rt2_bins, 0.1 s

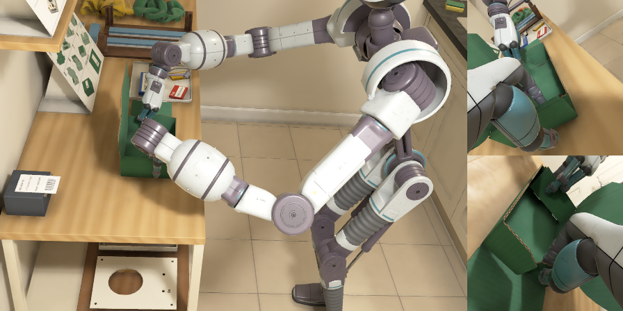R 797 -120 47, 36 1 -93, 9 99 4, 0, tips 19 50 152, 25 66 155, 9 56 79. L 740 124 60, 0 -11 -99, -2 99 -11, 31, tips 21 -22 153, 21 -93 155, 9 -54 93. Base. Camera 722 1582 1246, -12 -78 -61, -99 7 11

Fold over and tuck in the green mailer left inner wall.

0 128 128 132 128 128 128 255 128 128 128 128 128 128 128 128 128 128 127 126 133 128 128 198 128 126 128 128 128 128 128 128 128 128 128 128
